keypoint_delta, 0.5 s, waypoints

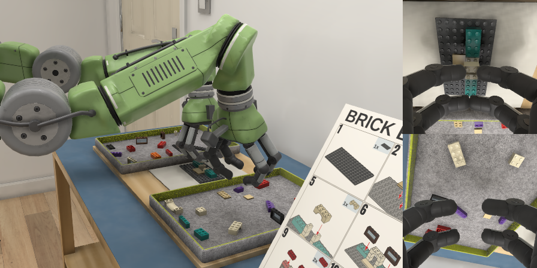R 82 324 753, 15 97 19, -79 -1 62, 24, tips 18 -20 131, 18 20 130, -18 20 130, -18 -20 131. L 14 378 969, 7 99 -14, 89 0 46, 10, tips 18 14 132, 18 -12 131, -18 -6 130, -18 6 130. Base. Camera 425, 0 31 95, 100 -1 0

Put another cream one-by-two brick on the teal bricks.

R500500500503500497496500503t500500499i500501500m500500500r500500500 L497509494499499508517502517t500495498i500506497m500503498r500497498 B500500500
